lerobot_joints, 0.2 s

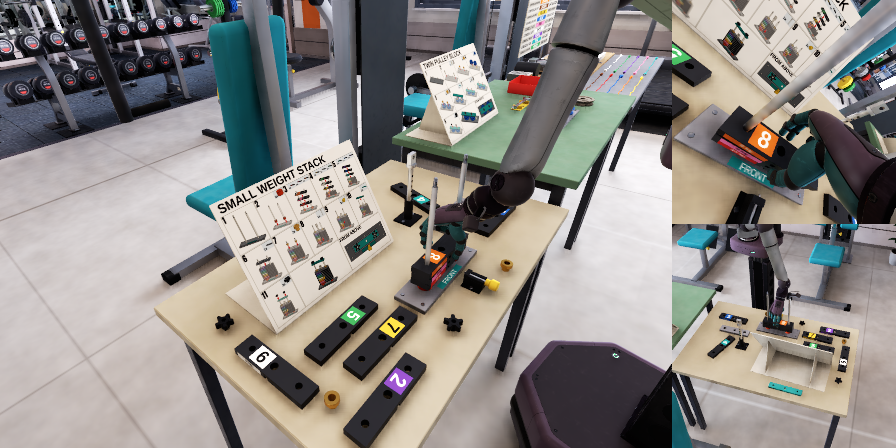R joints -48 70 13 90 75 -40 -43, 418 405 81, 5 -7 -100, 99 17 4, 56, tips 16 12 125, 24 82 126, 6 82 126, -10 41 66, -21 39 59. Torso joints 832. Base. Camera 11 1028 640, 66 -51 -56, -64 -77 -5
{"j1.pos": -48.5, "j2.pos": 69.9, "j3.pos": 12.6, "j4.pos": 90.4, "j5.pos": 75.0, "j6.pos": -40.2, "j7.pos": -43.2, "grip.pos": 58, "thumb_x.pos": 15.6, "thumb_y.pos": 11.6, "thumb_z.pos": 124.6, "index_x.pos": 23.9, "index_y.pos": 82.3, "index_z.pos": 125.6, "middle_x.pos": 6.0, "middle_y.pos": 82.4, "middle_z.pos": 125.6, "ring_x.pos": -9.8, "ring_y.pos": 40.6, "ring_z.pos": 66.0, "little_x.pos": -21.1, "little_y.pos": 38.8, "little_z.pos": 59.4, "t1.pos": 831.8, "forward.pos": 0.0, "left.pos": 0.0, "turn_left.pos": 0.0}

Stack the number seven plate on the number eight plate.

{"j1.pos": -48.3, "j2.pos": 68.2, "j3.pos": 12.9, "j4.pos": 91.5, "j5.pos": 75.9, "j6.pos": -40.3, "j7.pos": -44.2, "grip.pos": 58, "thumb_x.pos": 15.4, "thumb_y.pos": 11.9, "thumb_z.pos": 124.6, "index_x.pos": 23.9, "index_y.pos": 82.1, "index_z.pos": 125.6, "middle_x.pos": 6.0, "middle_y.pos": 82.2, "middle_z.pos": 125.6, "ring_x.pos": -9.8, "ring_y.pos": 40.1, "ring_z.pos": 65.8, "little_x.pos": -20.8, "little_y.pos": 38.8, "little_z.pos": 59.5, "t1.pos": 831.8, "forward.pos": 0.1, "left.pos": 0.1, "turn_left.pos": 0.0}
